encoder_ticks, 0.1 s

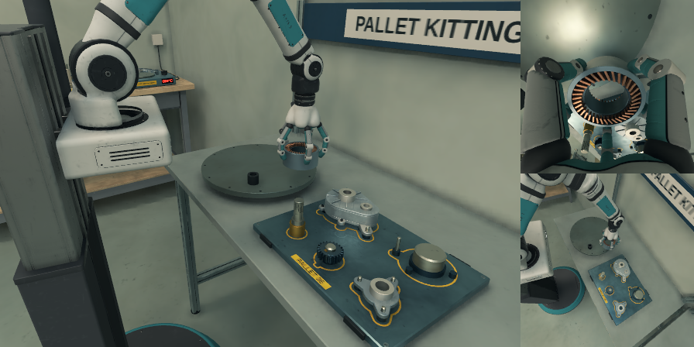R joints -9 35 108 1 37 73, 565 82 99, 0 1 -100, 43 -90 -1, 101, tips 0 -60 147, 56 -18 146, 34 47 146, -34 47 147, -57 -19 146. Torso joints 806. Base. Camera 110 -765 497, 32 84 -44, 94 -35 0
1947,2443,3279,2056,2468,2878,101,0,-60,147,56,-18,146,34,47,146,-34,47,147,-57,-19,146,806,0,0,2048

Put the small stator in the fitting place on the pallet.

2013,2440,3264,2054,2488,2672,86,0,-31,141,16,-5,134,10,14,135,-11,14,135,-16,-7,134,807,0,0,2048
